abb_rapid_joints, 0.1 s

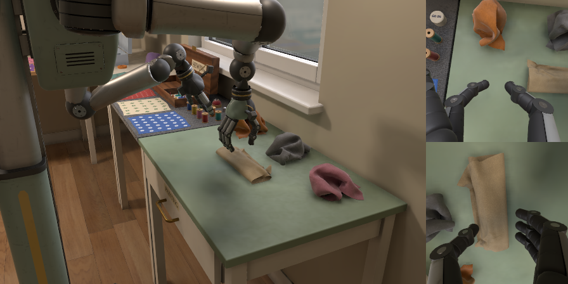R joints 84 8 -105 82 -73 -4 -15, 507 3 846, -1 1 -100, -100 0 1, 62, tips 0 -40 145, 23 39 147, 0 40 147, -23 39 147. L joints -5 12 -16 128 37 -91 72, 495 230 891, 50 0 -87, 0 -100 0, 26, tips 0 23 145, 23 -103 129, 0 -21 147, -23 -102 129. Torso joints 773. Base. Camera -33 -996 1327, 38 84 -39, 91 -41 -1
T_ROB_R: MoveAbsJ [83.5,7.9,-105.1,82.1,-72.9,-3.6,-15.4], vmax, fine, tool0;
T_ROB_R: g_MoveTo 62.3;
T_ROB_R: Set_thumb [0.0,-40.5,145.4];
T_ROB_R: Set_index [23.0,39.4,146.9];
T_ROB_R: Set_middle [0.0,39.5,147.0];
T_ROB_R: Set_ring [-23.0,39.3,146.9];
T_ROB_L: MoveAbsJ [-5.0,12.2,-15.7,127.9,37.4,-91.4,72.4], vmax, fine, tool0;
T_ROB_L: g_MoveTo 25.9;
T_ROB_L: Set_thumb [0.0,22.6,144.9];
T_ROB_L: Set_index [23.0,-102.9,128.9];
T_ROB_L: Set_middle [0.0,-21.0,146.6];
T_ROB_L: Set_ring [-23.0,-102.2,129.3];
Set_torso [773.1];
Set_base [0.0,0.0,0.0];

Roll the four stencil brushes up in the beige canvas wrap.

T_ROB_R: g_MoveTo 78.5;
T_ROB_R: Set_thumb [0.0,-48.4,145.3];
T_ROB_R: Set_index [23.0,46.9,146.9];
T_ROB_R: Set_middle [0.0,47.0,147.0];
T_ROB_R: Set_ring [-23.0,46.8,146.8];
T_ROB_L: g_MoveTo 26.3;
T_ROB_L: Set_thumb [0.0,22.7,144.8];
T_ROB_L: Set_index [23.0,-102.8,129.0];
T_ROB_L: Set_middle [0.0,-21.3,146.6];
T_ROB_L: Set_ring [-23.0,-101.9,129.4];
